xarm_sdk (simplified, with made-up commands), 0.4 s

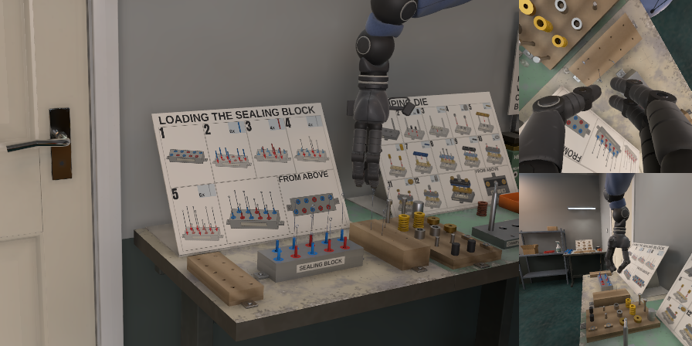R 693 -215 160, -5 8 -100, -23 97 9, 12, tips 0 -18 177, 15 16 178, -15 17 178. Base. Camera 167 1181 559, 47 -84 -26, -87 -50 3
arm.set_servo_cartesian([693.1, -214.7, 160.3, 174.7, -1.8, -166.4])
arm.set_gripper_position(67)
arm.move_thumb(0.0, -17.9, 176.7)
arm.move_index(15.2, 16.4, 178.3)
arm.move_middle(-15.2, 16.6, 178.0)
base.move(0.0, 0.0, 0.0)

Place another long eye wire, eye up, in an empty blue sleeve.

arm.set_servo_cartesian([689.9, -221.5, 139.8, 174.7, -2.2, -166.3])
arm.set_gripper_position(68)
arm.move_thumb(0.0, -17.5, 176.8)
arm.move_index(15.2, 16.6, 178.4)
arm.move_middle(-15.2, 16.2, 178.2)
base.move(-0.1, -0.1, 0.0)
